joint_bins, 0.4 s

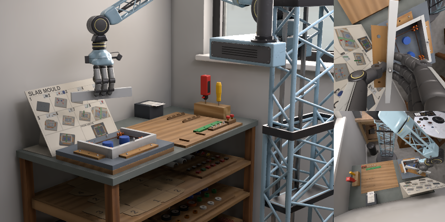R joints 4 72 59 91 -65 61 -92, 663 392 1117, -6 1 -100, -97 25 6, 10, tips 0 -17 175, 30 16 177, 0 16 177, -30 16 177. Torso joints 831. Base. Camera -1216 1608 1543, 75 -63 -23, -64 -76 -1

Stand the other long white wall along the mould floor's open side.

120 138 133 123 119 136 81 0 128 128 128 128 128 128 128 128 128 128 128 128 128 128 128 128
